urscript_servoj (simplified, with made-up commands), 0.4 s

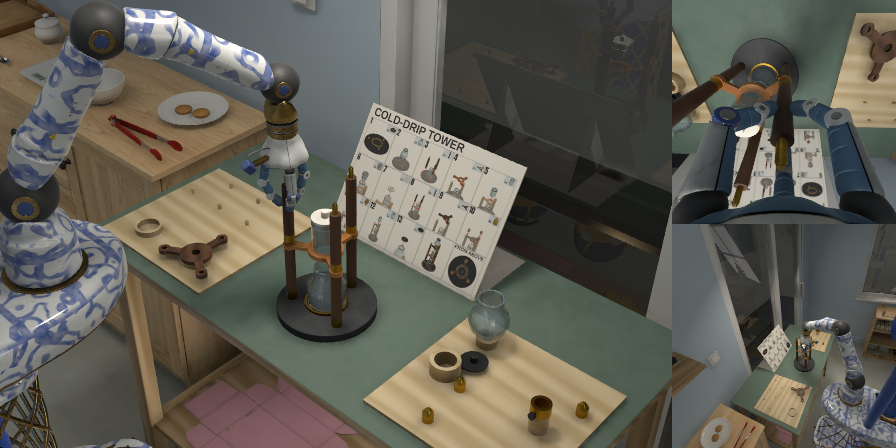R joints 34 24 4 97 -3 58 -89, 459 -249 260, 0 -2 -100, 50 86 -2, 16, tips 0 -17 146, 14 8 146, -13 8 146. Torso joints 579. Base. Camera -555 -1373 1256, 59 57 -57, 69 -72 -1
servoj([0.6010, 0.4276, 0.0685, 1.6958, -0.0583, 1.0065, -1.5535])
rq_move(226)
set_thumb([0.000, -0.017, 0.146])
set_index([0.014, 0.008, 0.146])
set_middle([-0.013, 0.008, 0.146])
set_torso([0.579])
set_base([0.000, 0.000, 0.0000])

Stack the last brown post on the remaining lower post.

servoj([0.6004, 0.4382, 0.0679, 1.7068, -0.0597, 0.9844, -1.5517])
rq_move(253)
set_thumb([0.000, -0.003, 0.139])
set_index([-0.004, -0.004, 0.135])
set_middle([0.006, -0.003, 0.134])
